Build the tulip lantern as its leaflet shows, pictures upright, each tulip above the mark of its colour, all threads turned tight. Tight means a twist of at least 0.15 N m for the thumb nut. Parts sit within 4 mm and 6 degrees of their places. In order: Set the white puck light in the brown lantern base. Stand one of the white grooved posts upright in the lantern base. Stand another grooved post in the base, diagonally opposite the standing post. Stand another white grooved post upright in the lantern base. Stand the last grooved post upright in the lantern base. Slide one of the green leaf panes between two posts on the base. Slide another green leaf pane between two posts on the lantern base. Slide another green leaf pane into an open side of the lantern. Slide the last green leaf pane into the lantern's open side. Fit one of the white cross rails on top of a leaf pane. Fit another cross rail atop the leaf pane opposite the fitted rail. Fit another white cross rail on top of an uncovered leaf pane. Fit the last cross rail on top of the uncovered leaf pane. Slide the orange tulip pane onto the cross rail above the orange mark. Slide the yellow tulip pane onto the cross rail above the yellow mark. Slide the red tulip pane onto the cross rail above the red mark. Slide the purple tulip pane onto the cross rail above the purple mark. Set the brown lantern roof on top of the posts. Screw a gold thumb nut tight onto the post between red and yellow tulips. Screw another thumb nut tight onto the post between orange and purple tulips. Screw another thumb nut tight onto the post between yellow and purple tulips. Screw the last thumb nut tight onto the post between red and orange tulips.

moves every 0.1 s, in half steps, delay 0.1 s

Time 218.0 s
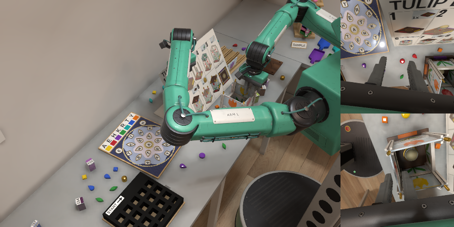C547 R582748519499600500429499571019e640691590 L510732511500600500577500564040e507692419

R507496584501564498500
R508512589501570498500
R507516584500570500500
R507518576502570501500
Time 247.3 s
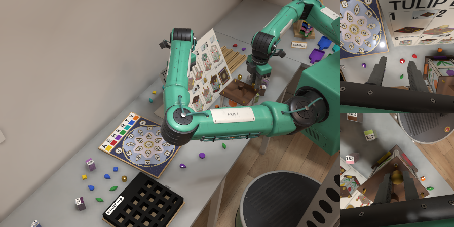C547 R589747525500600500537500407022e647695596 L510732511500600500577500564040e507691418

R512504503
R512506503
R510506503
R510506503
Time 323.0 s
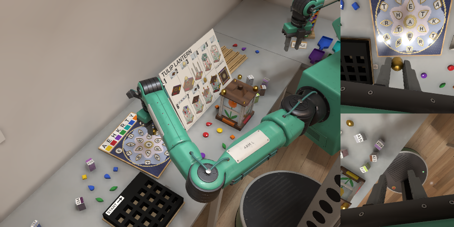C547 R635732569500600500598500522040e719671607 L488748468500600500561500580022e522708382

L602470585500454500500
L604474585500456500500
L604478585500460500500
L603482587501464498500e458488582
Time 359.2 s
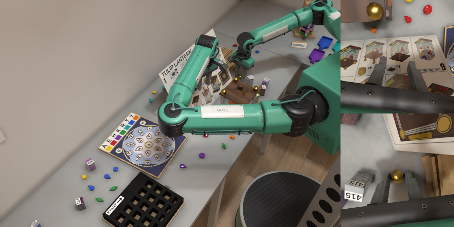C547 R590792593500600500430500571030e676711611 L535752529500600501423501437040e502711442

hold
R502498501499500502470
hold
hold
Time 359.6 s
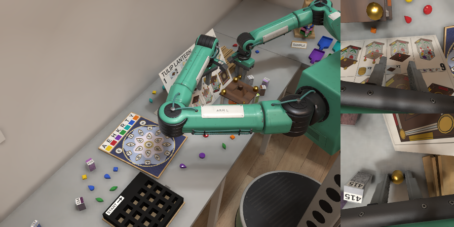C547 R590793593500600500430500571022e676711611 L535752529500600501423501437040e502711442

hold
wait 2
R502484499 L502492499
R502464499500498500500 L502488499
R502432494500490500500 L502496499499500502500
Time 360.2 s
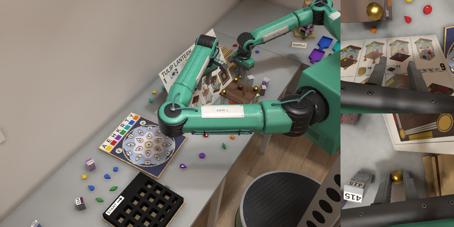C547 R590790593500600500429500571022e677709611 L535751529500600501423501437040e502710442

R499406487500478500500 L501504498
R498392468500462500500e495444497 L501504498
R495394447501448498500e486444492
R492404430501440498500e474452487
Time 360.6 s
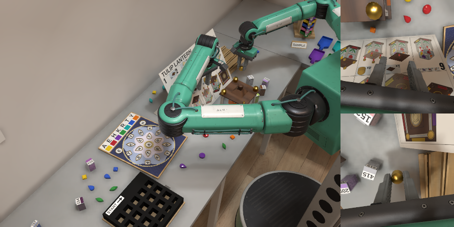C547 R589770588499600500416500554022e676698611 L535752528500600500423500436040e502710442

R488416420498436499500e467460483
R487428416498434499500
R489438415500434500500
R490444413500434500500
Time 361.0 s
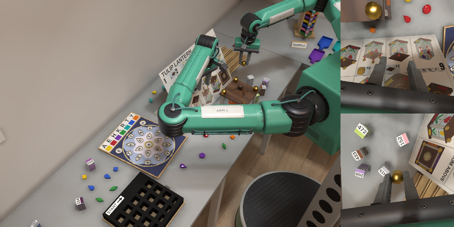C547 R586753570500600500400500507022e668690607 L535752528500600500423500437040e502710442

R488450412498434499500
R488456412498434499500
R488460410500434500500
R489464406500434500500e445484465
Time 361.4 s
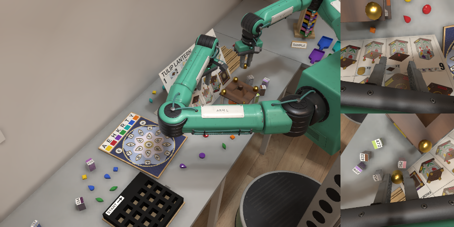C547 R582742551500600500409500458022e657686601 L535752528500600500423500437040e502710442

R488470404498436501500e442486460
R487476401498436501500
R487482399500438500500
R487492401500444500500
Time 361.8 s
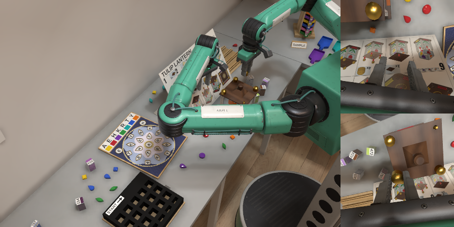C547 R579737530500600500440500420022e643683591 L535752528500600500423500437040e502710442

R488504404498448499500
R489524415498452499500
R492542428499458502500 L504498501
R496544453499470502500
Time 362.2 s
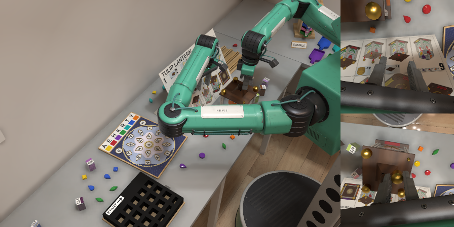C547 R575740510501600500475500403022e631687580 L535752528500600500423500437040e502710442

R502534478499482502500
R503518495
hold
R502498499500500500500
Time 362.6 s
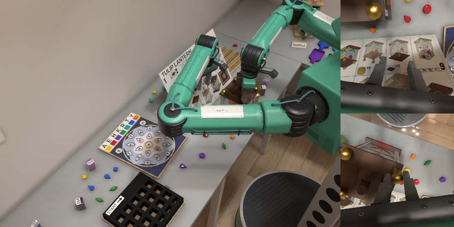C547 R575746505500600500487500401022e629690579 L535752529500600500423500437040e502710443

hold
hold
hold
R504500501
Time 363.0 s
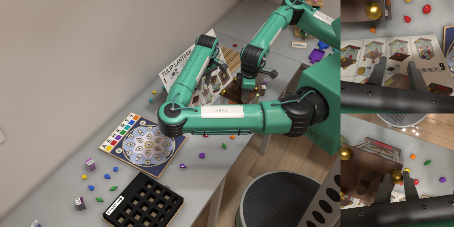C547 R574746505500600500487500401022e629690579 L535752528500600500423500437040e502710442

R505502503
R505504503
R506506502
R506506502
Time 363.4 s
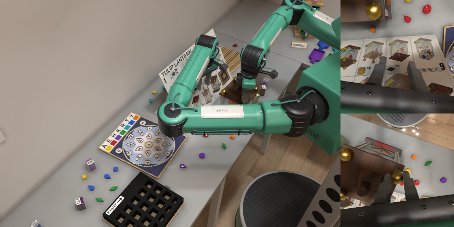C547 R575748506500600500487500401022e629691579 L535752528500600500423500437040e502710442

R503506503
R503506503
R504508501
R504510499
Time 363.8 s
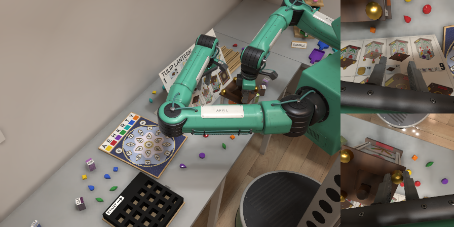C547 R575749506500600500487500401022e630692580 L535752528500600500423500437040e502710442

R502510499
R502508499
R502504499
R502504501499500502500
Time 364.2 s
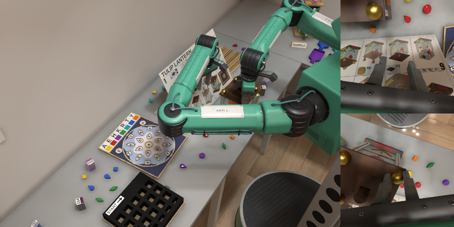C547 R575751506500600500487500401022e629693580 L535752528500600500423500437040e502710442

hold
R502498499500500500500
R502498499
hold
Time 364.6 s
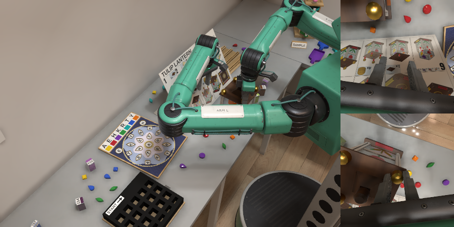C547 R575751506500600500487500401022e629693580 L535752528500600500423500437040e502711442

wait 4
R502500499
hold
hold
R504500501499532502500
R504500501499568502500
R502500501500590500500
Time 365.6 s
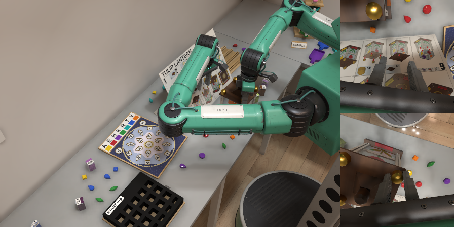C547 R575751506499600500470500405022e630692580 L535752528500600500423500437040e502710442

R502500499500602500500
R502500499500606500500
R502502501499606502500
R502502501499608502500
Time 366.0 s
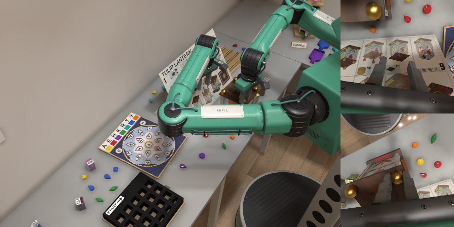C547 R575751506500600500413500451022e630688579 L535752528500600500423500437040e502710442

R502502501499608502500
R502502501499606502500e503476495
R502502501499606502500
R502502501500606500500
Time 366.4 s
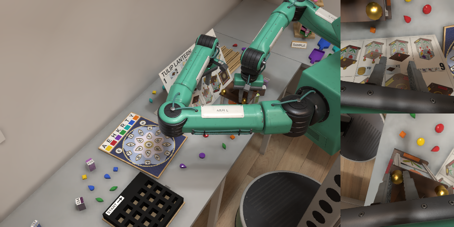C547 R575751506499600500405499530022e631683578 L535752528500600500423500437040e502711442

R502502501500608500500
R502502501502608501500
R502502501502608501500
R502502501501606502500
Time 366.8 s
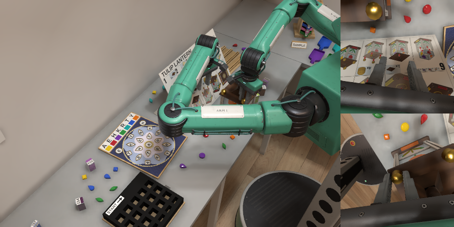C547 R575751506500600500456500590022e631677576 L535752528500600500423500437040e502711442

R504502501501606502500
R504502501502608501500
R500502506495614503500
R502502509487622509500e522474512
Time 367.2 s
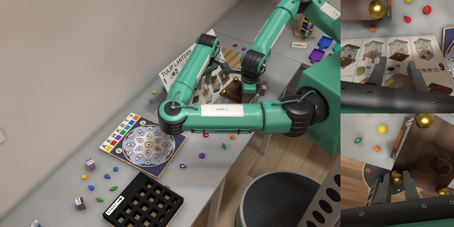C547 R575751505501600506518494598022e630671570 L535752529498600497425497434040e502710445

R503502513484630512500
R502502515479640524500
R505502522479646532500
R502498499500500500500e498504501 L502498499500500500500
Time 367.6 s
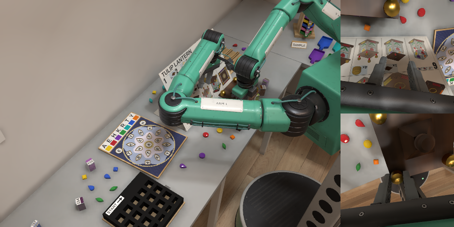C547 R573751499511599510584485553022e626660555 L536751531486598488429482432040e503708454

R497500481483466487500e488534515 L515490500501500498500
hold
hold
R502500494501498498500
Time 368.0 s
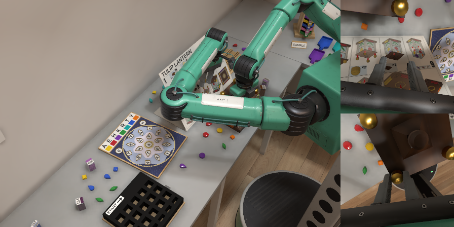C547 R573751500511599509581485557022e625664557 L537751531486598485431479431040e503708456

hold
hold
hold
hold
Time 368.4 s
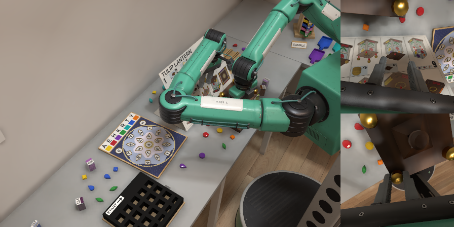C547 R572751500512599510580485558022e624664557 L537751530487598487430481431040e503708455

L502496507
L502494515e502486507
L502486525e502470515
L497476528e504460518
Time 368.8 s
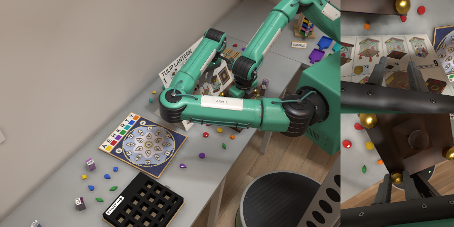C547 R572751500512599510580485558022e625664557 L537751533487598487429482432040e503705457

L490458524e505444512
L483438518502500499500e507436504
L473422509505502497500e507442489
L467416500505504495500e507444475
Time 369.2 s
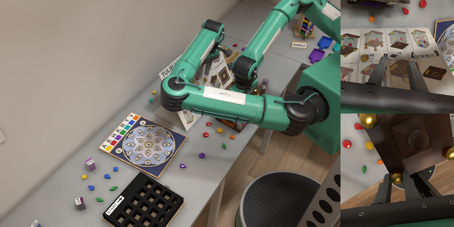C547 R572751500511599509580485558022e625664557 L533740538488599489429483432040e505692457

L458414485508504492500e503458457
L453414473511506490500e500478446
L448424453511508488500e497498433
L447436441509508488500e498504427
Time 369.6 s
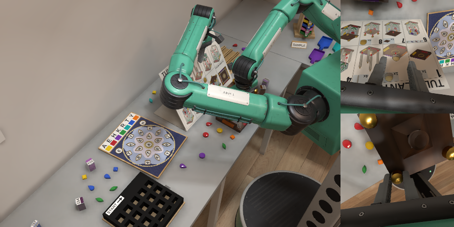C547 R572751500511599509580485558022e625664557 L523722534494600496425493434040e505686445

L451452433509506490500
L460464434508506494500
L468478442505504497500
L478488457501502498500
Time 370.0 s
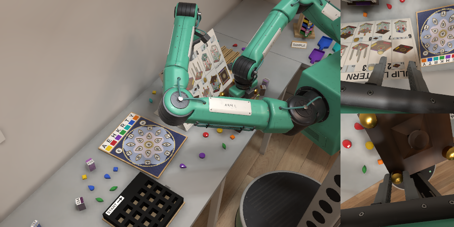C547 R572751500512599510580485558022e625664557 L512712520501600503422502438040e505689429

L492494477
L500496494500500500500
hold
hold
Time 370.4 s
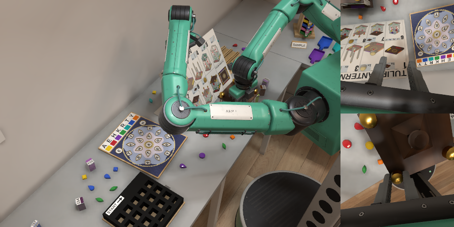C547 R573751500511599509580485558022e625664558 L510712515502600503421503439040e505690427

hold
R504500501499500502500
R506500502497500503500
R505500503497500503500
R505500503495500505500
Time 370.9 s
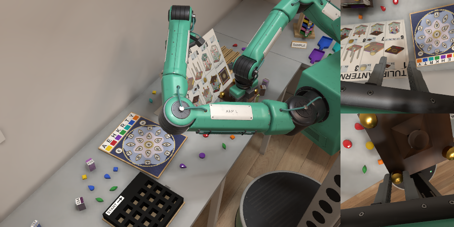C547 R573751500510599508580487558022e626664559 L510712515502600503421503438040e505690427

R505500503495500505500
R507500504494500507500
R507500504494500507500
R505500503494500507500
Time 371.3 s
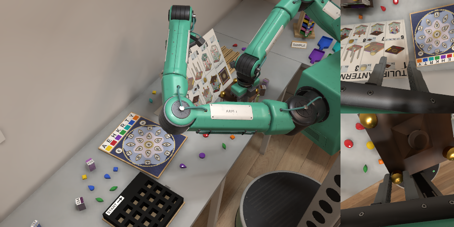C547 R574751501506600505581492558022e628664563 L510712515502600503421503438040e505690427

R505500503496500507500
R505500503497500505500
R504500501497500505500
R504500501497500505500
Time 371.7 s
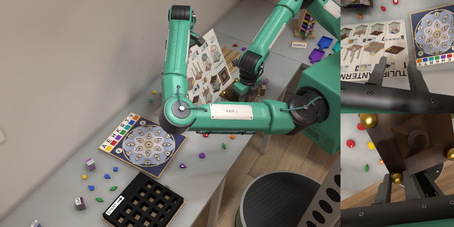C547 R575751502503600502581496558022e630663565 L510712515502600503421503438040e505690427

hold
R502500501497500503500
R502500501
hold
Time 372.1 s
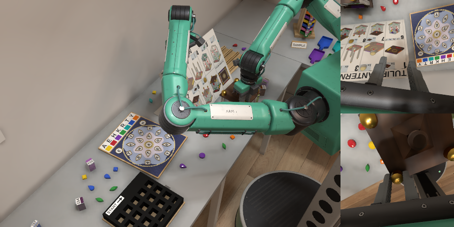C547 R575751503501600500581499558022e631663567 L510712515502600503421503438040e505690427

hold
hold
R502500501499532502500
R502500501499568502500
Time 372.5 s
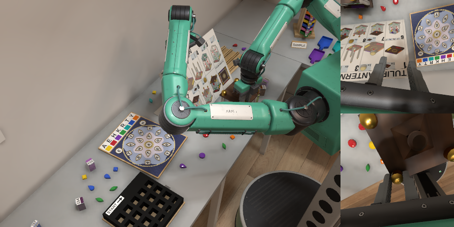C547 R575751503500600500586500551022e632663567 L510712515502600503421503438040e505690427

R502500501502590501500
R502500501502598501500
R502500501502594501500
R504500501502574501510
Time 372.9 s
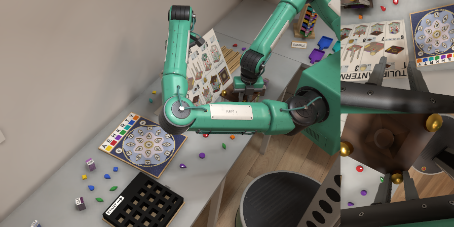C547 R575751503500600500599500484022e633655561 L510712515502600503421503438040e505690427

R504500501500514500500
R502500499500450500500
R502498499500410500500
R502498501500392500500
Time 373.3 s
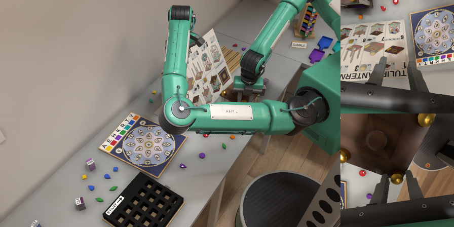C547 R575752503500600500600500497032e633655561 L510712515502600503421503438040e505690427

R502498499498388499500
R502498499498386499500
R504498499500386500500
R504498499500386500500
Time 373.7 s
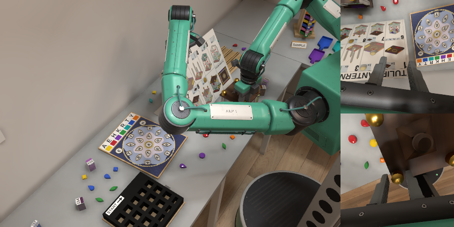C547 R575752503500600500560500580032e631667569 L510712515502600503421503438040e505690427

R502498499498386499500
R502498499498386499500
R502498499498384501500
R502498499498384501500e495532511
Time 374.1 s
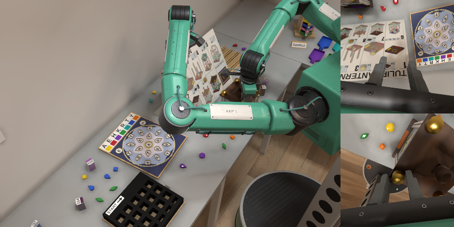C547 R575752503500600500477500597032e629676574 L510712515502600503421503438040e505690427

R502498499500386500500
R502498499500386500500
R505500497498386499500
R504498499498386501500
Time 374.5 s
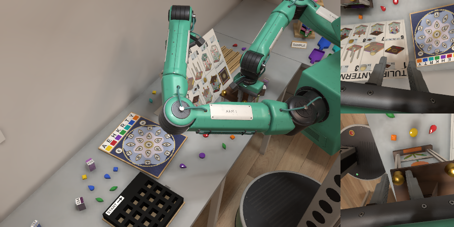C547 R575752503500600500411500546032e629682576 L510712515502600503421503438040e505690427

R504498499498384499500
R502498501500386500500
R502498499500386500500
R502498499500386500500e497520503
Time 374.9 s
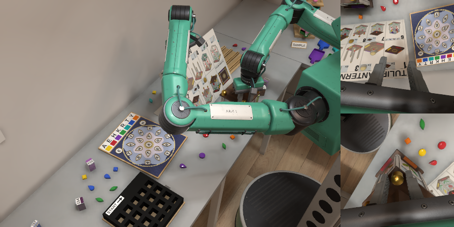C547 R575752503500600500408500462032e628688577 L510712515502600503421503438040e505690427

R502498499498386499500
R502498499498384499500
R502500501499386502500
R502498499499386502500
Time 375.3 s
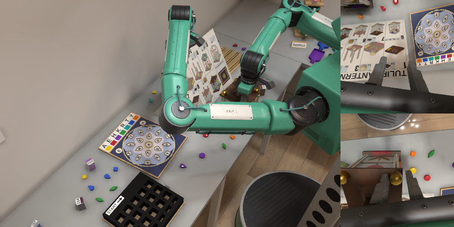C547 R575751503500600500459500409032e628692578 L510712515502600503421503438040e505690427

R502498499500386500500
R502498499500388500500
R504498499500400500500
R504498499500418500500
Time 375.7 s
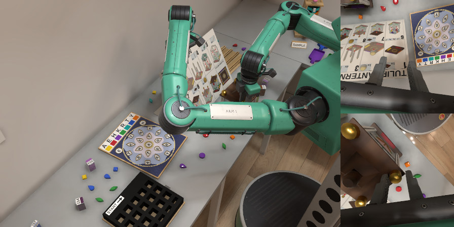C547 R575751503500600500548500412032e627696578 L510712515502600503421503438040e505690427

R502498501500452500500
hold
hold
hold
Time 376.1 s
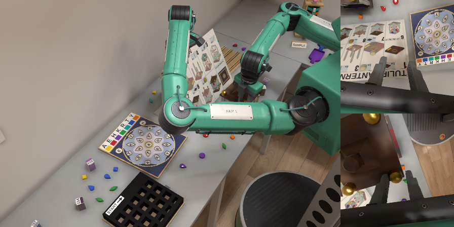C547 R575751503500600500565500424032e627697578 L510712515502600503421503438040e505690427

R504498499500534500468
R504500499500568500500
R504500499500592500500e502480499
R504500499500608500500
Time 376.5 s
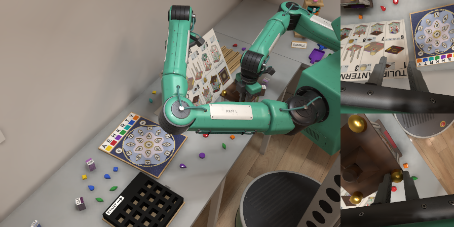C547 R575751503500600500528500404022e627695578 L510712515502600503421503438040e505690427

R504500499500616500500
R505500497501616498500
R505500497501614498500
R503500497500614500500
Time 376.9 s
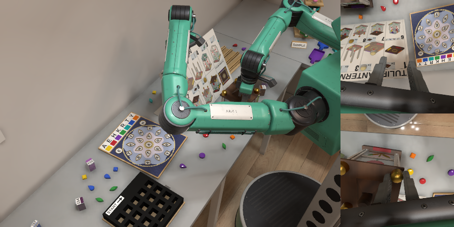C547 R575751503500600500445500417022e628690577 L510712515502600503421503439040e505690427

R503500497500614500500
R505500497500614500500
R505500497500616500500
R505500497501616498500
